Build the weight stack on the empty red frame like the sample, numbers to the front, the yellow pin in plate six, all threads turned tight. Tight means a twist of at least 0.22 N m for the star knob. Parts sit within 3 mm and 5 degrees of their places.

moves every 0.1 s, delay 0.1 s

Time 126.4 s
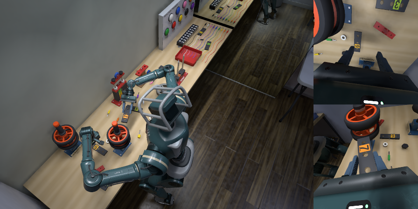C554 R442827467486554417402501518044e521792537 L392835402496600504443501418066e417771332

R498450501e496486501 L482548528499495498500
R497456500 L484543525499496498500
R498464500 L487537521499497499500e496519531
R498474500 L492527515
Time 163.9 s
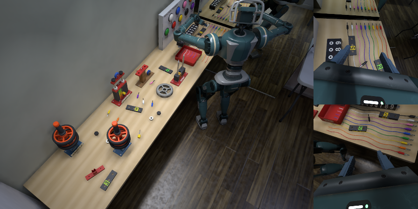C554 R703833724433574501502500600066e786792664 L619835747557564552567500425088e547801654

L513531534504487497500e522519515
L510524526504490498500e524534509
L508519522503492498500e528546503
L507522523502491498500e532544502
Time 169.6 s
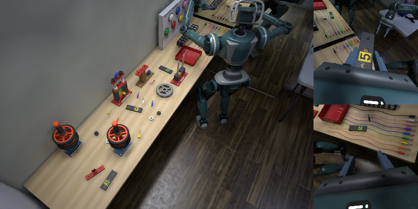C554 R703833724433574501502500600066e786792664 L622780737582554517520501402044e563795670

L491466486500507500500
L493474489500505500500
L495482492500503499500
L497490496500502499500
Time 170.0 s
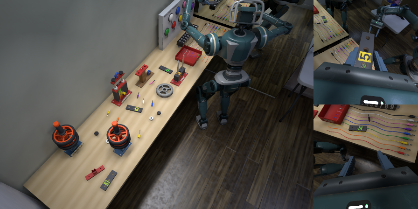C554 R703833724433574501502500600066e786792664 L619769733583555511513500401044e564788670

L498496499
L500498499
hold
hold
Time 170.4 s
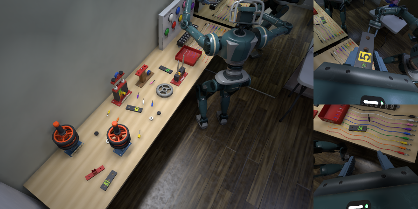C554 R703833724433574501502500600066e786792664 L618767732583554510511500401044e564786671

B498502503
B492506511
B484512523
L498498498501500499500 B476517536
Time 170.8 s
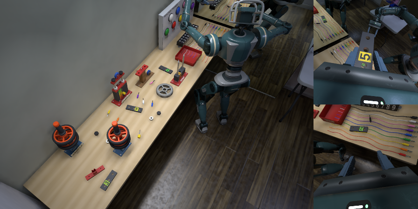C554 R700833723432574499500501600066e784792664 L615768729583555511514500401044e563786668

B469522547
B462526555
B458529561
B455531565
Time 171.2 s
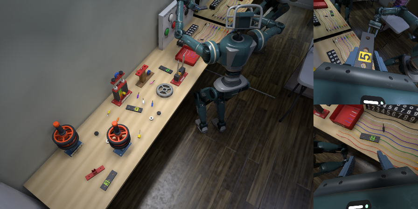C554 R674833710433574489484501599066e769792665 L589768704581554524528501404044e549787639

B453532567
B454531567
B457529563
B460527558
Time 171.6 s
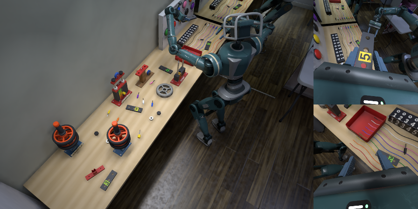C554 R644833687437574476465500594066e746792662 L562768662574554540547501412044e535787591

B465524552
B472520542
B479515532
B487509520
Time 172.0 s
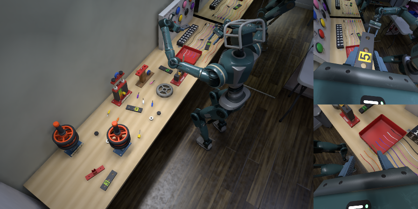C554 R624833665442574466450500587066e726792656 L547768628567554551561501421044e532787548

L501499501 B495504508
hold
hold
hold
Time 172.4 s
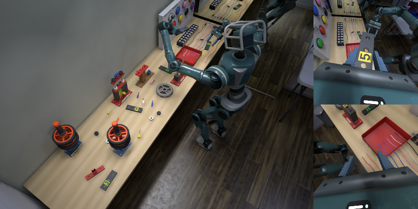C554 R623833664442574465449501586066e725792655 L546768626566554552562501421044e532787545

hold
L502504493
L504510487
L506517479
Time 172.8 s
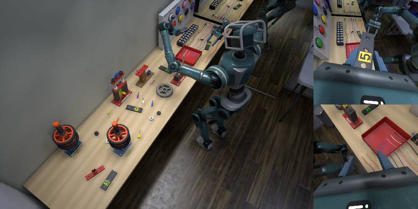C554 R623833664442574465449500586066e725792655 L547770623566554552562501421044e531790542

L508522472
L509528467500496499500
L510531464500492499500
L510533461500490499500
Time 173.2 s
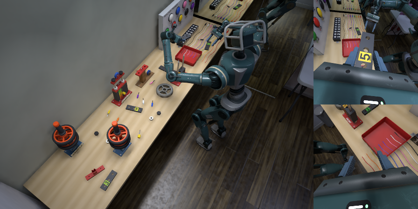C554 R622833663442574465449501586066e725792655 L551780611563554555565501424044e528801531

L510533461500488499500
L509532463500488499500
L509531464500488500500
L509527468500490500500
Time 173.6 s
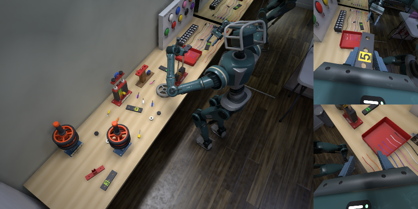C554 R622833663442574465449501586066e725792655 L556797592551554567580501439044e530814497

L508522474500493499500
L505516482500495499500
L503510488500497500500
L502504493
